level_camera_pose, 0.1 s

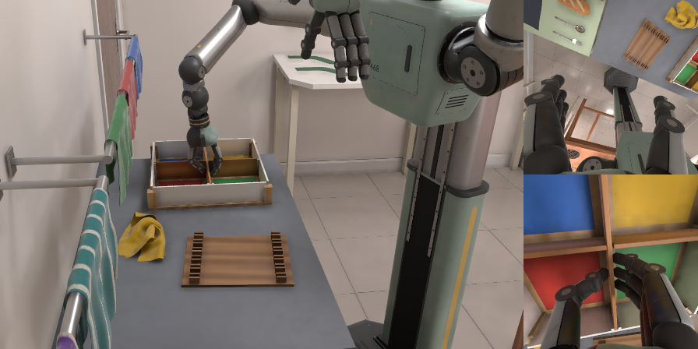R -145 738 1532, 13 99 4, 98 -13 16, 4, tips 0 -12 144, 23 11 146, 0 11 146, -23 10 146. L 124 249 967, 0 100 0, -45 0 89, 126, tips 0 76 145, 23 -74 147, 0 -74 147, -23 -74 147. Base. Camera 800, 1 44 90, 100 -3 0
R464684633513599504598487516004t500500500i500500500m500500500r500500500 L531562492500600500455500589126t500500500i500500500m500500500r500500500 B500500500

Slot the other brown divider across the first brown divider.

R464685633513599504598487516016t500492500i500507500m500507500r500507500
